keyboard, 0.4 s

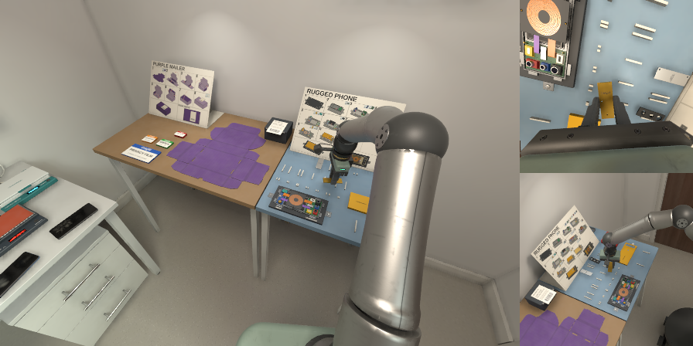R 292 632 605, 0 100 1, 7 -1 100, 24. Base. Camera 691, 0 70 71, 100 0 0

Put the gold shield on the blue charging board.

> a100 f1 s29 q34 x9
